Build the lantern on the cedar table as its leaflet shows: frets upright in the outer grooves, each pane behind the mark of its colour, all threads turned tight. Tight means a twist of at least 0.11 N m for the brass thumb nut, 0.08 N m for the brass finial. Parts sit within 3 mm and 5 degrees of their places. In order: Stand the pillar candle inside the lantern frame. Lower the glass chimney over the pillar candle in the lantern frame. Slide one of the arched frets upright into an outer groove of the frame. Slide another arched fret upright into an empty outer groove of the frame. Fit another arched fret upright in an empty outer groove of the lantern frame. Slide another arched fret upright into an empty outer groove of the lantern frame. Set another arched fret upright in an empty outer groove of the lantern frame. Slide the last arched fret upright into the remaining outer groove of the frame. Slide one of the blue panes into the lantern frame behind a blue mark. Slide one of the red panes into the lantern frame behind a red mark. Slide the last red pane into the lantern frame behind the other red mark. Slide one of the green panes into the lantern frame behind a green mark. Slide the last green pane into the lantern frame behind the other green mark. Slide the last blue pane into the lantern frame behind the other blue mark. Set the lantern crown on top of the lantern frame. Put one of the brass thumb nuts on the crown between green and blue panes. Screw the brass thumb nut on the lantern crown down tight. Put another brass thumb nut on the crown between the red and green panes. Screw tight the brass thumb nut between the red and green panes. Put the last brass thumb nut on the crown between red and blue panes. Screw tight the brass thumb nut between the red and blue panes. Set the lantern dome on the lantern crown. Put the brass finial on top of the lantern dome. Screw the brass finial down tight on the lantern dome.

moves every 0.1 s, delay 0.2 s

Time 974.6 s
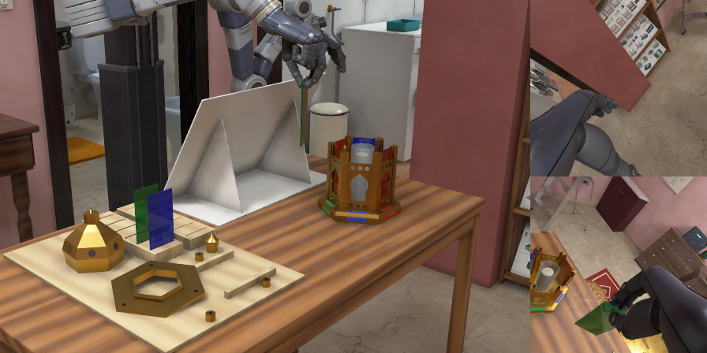C519 R528561563510599498598490482000t514539624i523552625m506553625r490543556l478542550e422531578 L555597793500600500412500453096t515512623i521394624m504394625r487393622l472396602e490605759

R549499539500483499500e550503509
R549499540500483499500e553503513
R548500539499482499500e554501518
R547500539499482499500e554499525 Le500501500
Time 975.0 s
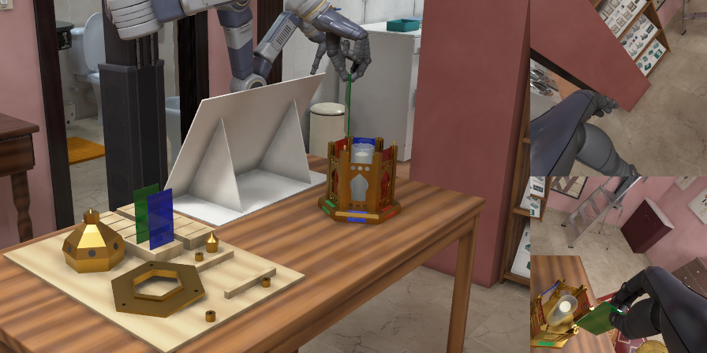C519 R550561579510599501599490508000t514539624i523552625m506553625r490543556l478542550e444532582 L555597793500600500412500453096t515512623i521394624m504394625r487393622l472396602e489604758

R544501536500484500500e552498529 Le501502501
R529509525500490500500t500514495i499491496
R513516512500495499500
R502512502
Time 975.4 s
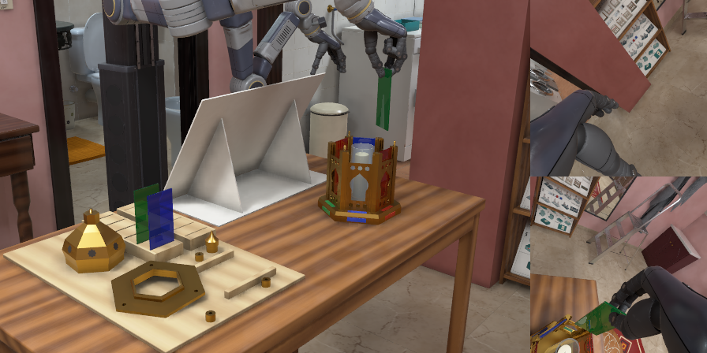C519 R569563594509599503595490530000t514539624i523552625m506553625r490543556l478542550e465532592 L555597793500600500412500453096t515512623i521394624m504394625r487393622l472396602e489604758

hold
R498499499
hold
hold
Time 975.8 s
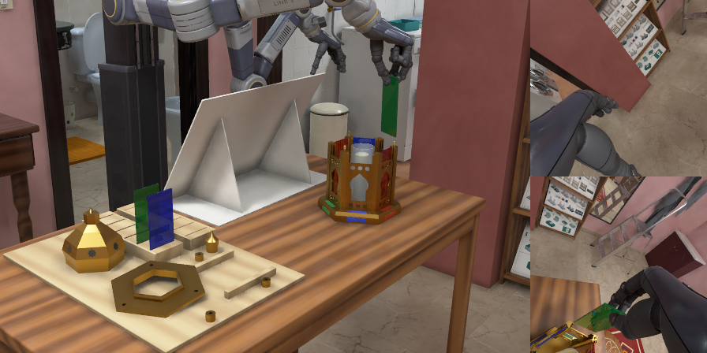C519 R570566595510599504594489532000t514539624i524551624m506553625r490543556l478542550e466534593 L555597793500600500412500453096t515512623i521394624m504394625r487393622l472396602e489604758

hold
hold
R498500499t502515495i497493497m500493497
hold
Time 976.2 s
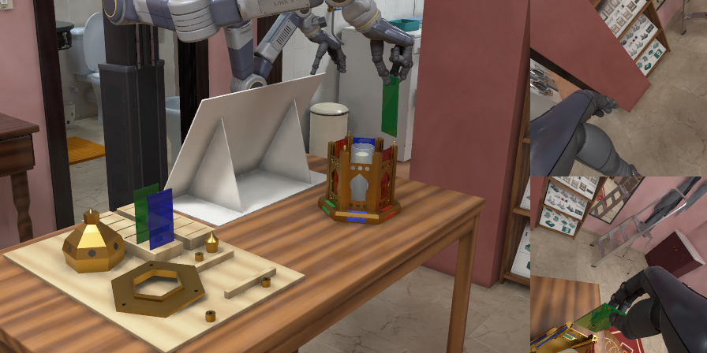C519 R570566595510599504594489532000t514539624i524551624m506553625r490543556l478542550e466534593 L555597793500600500412500453096t515512623i521394624m504394625r487393622l472396602e489604758

hold
hold
R498502501499503501500
R498505501498506502500
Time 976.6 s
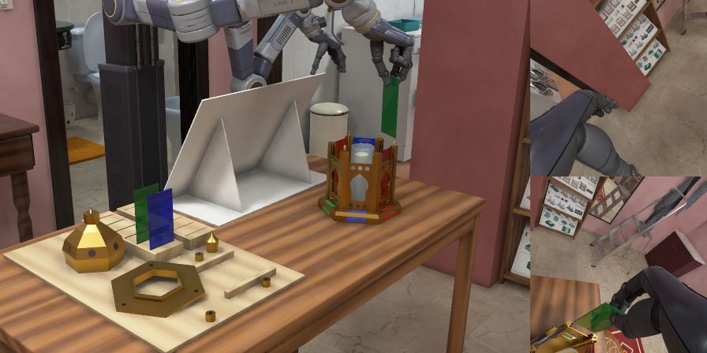C519 R570567595510599504594489532000t514539624i523552625m506553625r490543556l478542550e466534593 L555597793500600500412500453096t515512623i521394624m504394625r487393622l472396602e489604758

R498506500498506502500
R498505500499504501500
hold
R498501500
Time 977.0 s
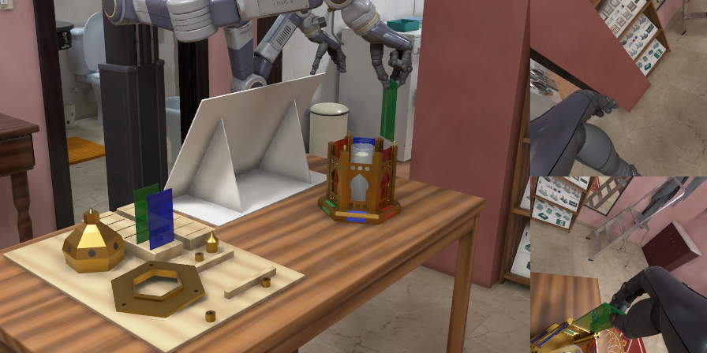C519 R570569595508600501597492525000t514539624i523552625m506553625r490543556l478542550e465534592 L555597793500600500412500453096t515512623i521394624m504394625r487393622l472396602e489604758

hold
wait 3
R498500500
R498501500
R499502500
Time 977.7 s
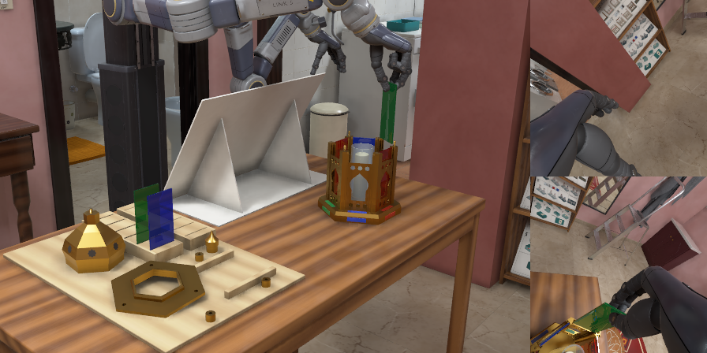C519 R569570595508600501597492524000t514539624i523552625m506553625r490543556l478542550e465534592 L555597793500600500412500453096t515512623i521394624m504394625r487393622l472396602e489604758

R499503500
hold
hold
hold
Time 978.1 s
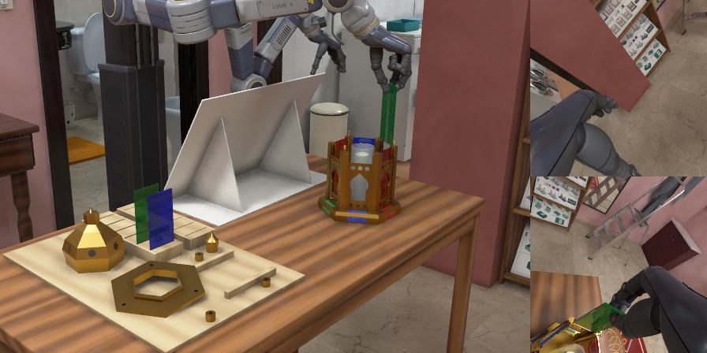C519 R569571595508600501597492524000t514539624i523552625m506553625r490543556l478542550e465535592 L555597793500600500412500453096t515512623i521394624m504394625r487393622l472396602e489604758

R498512500
R498527500
R499540500e498519501
R499545500500500499500e498521501
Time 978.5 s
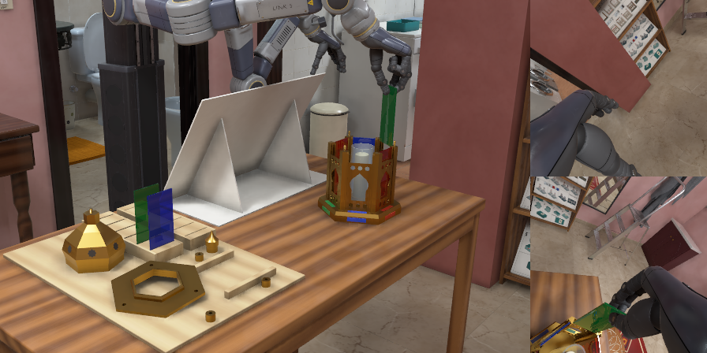C519 R569575595508600501597492524000t514539624i523552625m506553625r490543556l478542550e464538592 L555597793500600500412500453096t515512623i521394624m504394625r487393622l472396602e489604758

R498546500e499525503
R498543500e500523505
R499533500
R499521500
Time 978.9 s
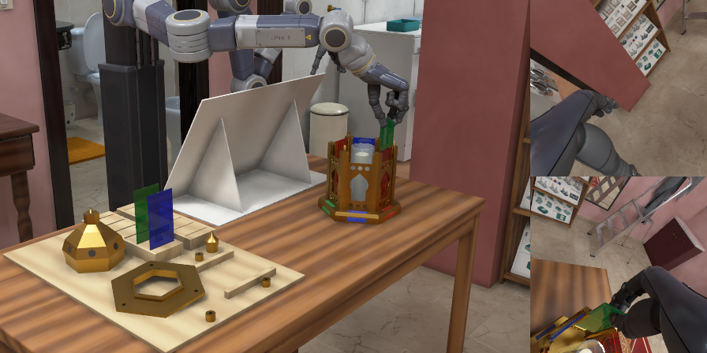C519 R569594594508600501597492524000t514539624i523552625m506553625r490543556l478542550e463548593 L555597793500600500412500453096t515512623i521394624m504394625r487393622l472396602e489605759

R499509501
R498502501
hold
hold
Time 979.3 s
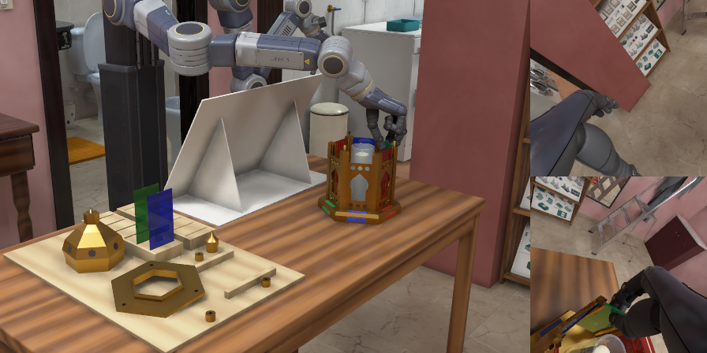C519 R569603594509600501597492524000t514539624i523552625m506553625r490543556l478542550e463551594 L555597793500600500412500453096t515512623i521394624m504394625r487393622l472396602e489605758

Rt502511496i499495498m500494497
Rt501504499i500498499m500498499
Rt500499500i500501500m500501500
Rt500498500i500502500m500502500
Rt500497500i500503500m500503500
Rt500496500i500504500m500504500
Rt500496500i500506500m500506500r500498504l501498504
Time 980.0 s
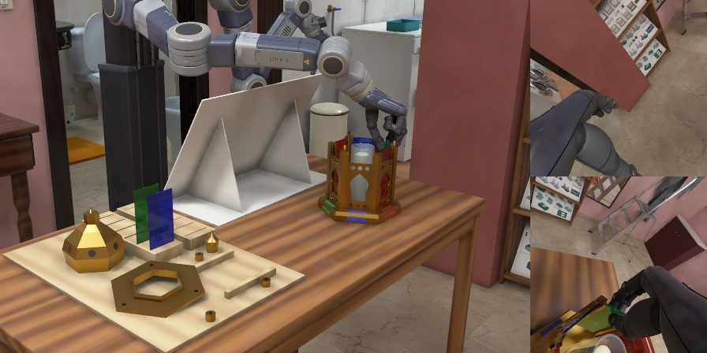C519 R569603594509600501597492524003t514537624i523554625m507555625r490543556l478542550e463551594 L555597793500600500412500453096t515512623i521394624m504394625r487393622l472396602e489605758

Rt501497500i501505501r500499504l500499503
Rr500498507l501498506
Rr500500504l500499503
Ri500501500r500500504l500500502
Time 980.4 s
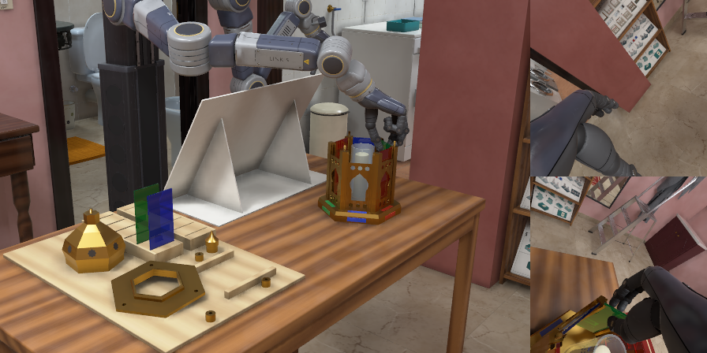C519 R569603594509600501597492524013t515533624i524560625m507561625r490541560l478540554e463551594 L555597793500600500412500453096t515512623i521394624m504394625r487393622l472396602e489605758

R499499500r500500502l500500502
R500496500r500500502
R500484501r500500502
R496472500l501500501
R483467492500501500500r500499501l501500501
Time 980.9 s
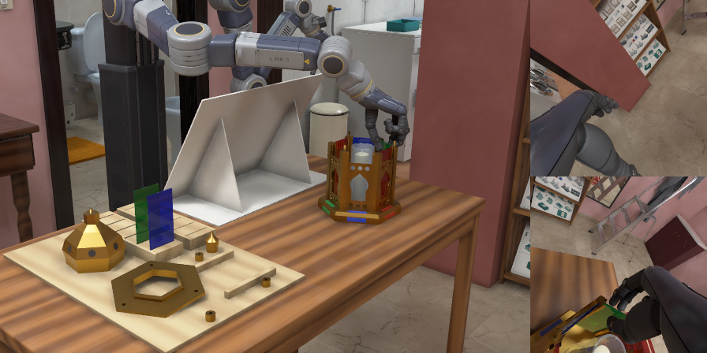C519 R570601594508600501597492524013t515533624i524561625m507561625r490541564l478540558e464550594 L555597793500600500412500453096t515512623i521394624m504394625r487393622l472396602e489605758

R468471483500503500500e470488479
R453485475500504500500l500500501e455494475
R443497471500505500500
R440504469501506500500
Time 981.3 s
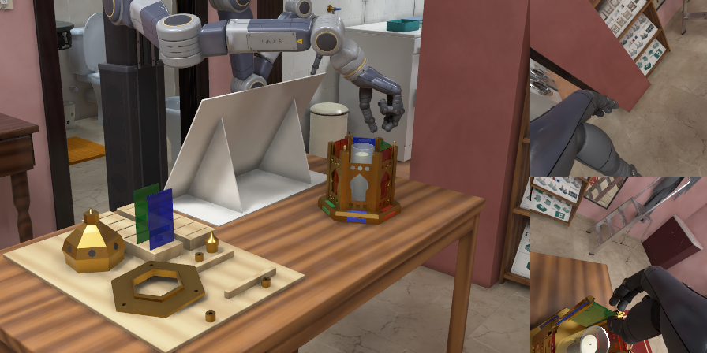C519 R561589590509600500597491522013t515533624i524561625m507561625r490540566l479540559e451545585 L555597793500600500412500453096t515512623i521394624m504394625r487393622l472396602e489604758

R440505469501506500500e442510489
R440504470501506500500e443508494
R440504470500507501500e446508499
R441505470500509501500e447506503
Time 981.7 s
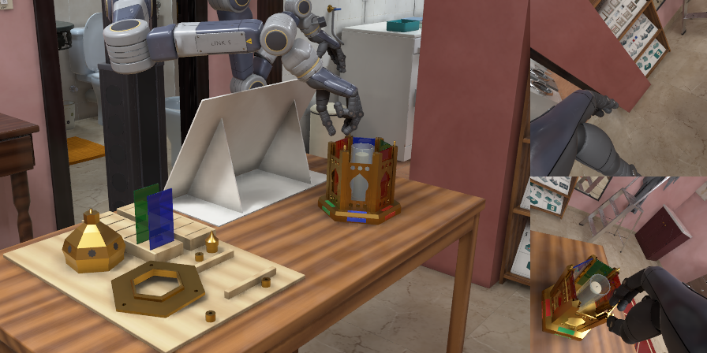C519 R535590576510600499599491513013t515533624i524561625m507561625r490540566l478540559e425549580 L555597793500600500412500453096t515512623i521394624m504394625r487393622l472396602e489605759

R441505470501511500500e448506507
R441505469501513500500e449507512
R441505470500515500500e452506515
R441505470500516500500e455505518
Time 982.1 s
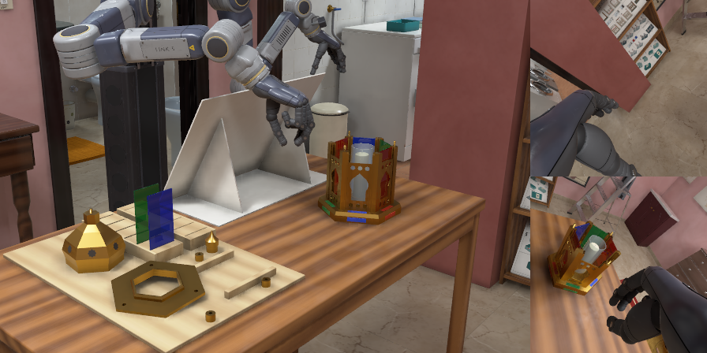C519 R510592563510600498599490498013t515533624i524561625m507561625r490540566l478540559e402552583 L555597793500600500412500453096t515512623i521394624m504394625r487393622l472396602e489605759

R441505470500518500500e459505520
R442505470500519500500e462504522
R442506471501521500500e466504523
R442506471501521499500e469504524
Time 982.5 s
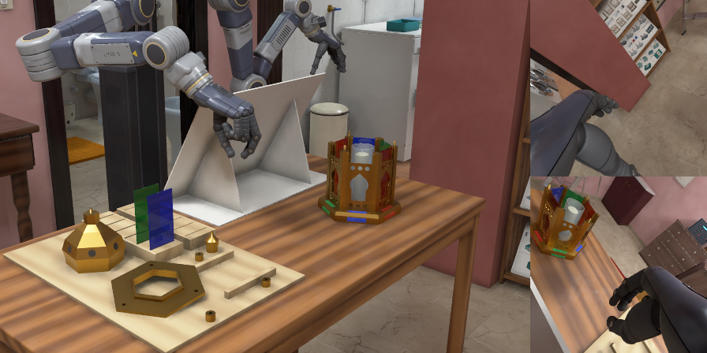C519 R484595549510599496596490472013t515533624i524561625m507561625r490540566l478540559e383555592 L555597793500600500412500453096t515512623i521394624m504394625r487393622l472396602e489605759

R442506471500521499500e473503523
R446509472499520500500e479503520
R454514477500517500500e486506517
R473519487500510500500e494509511
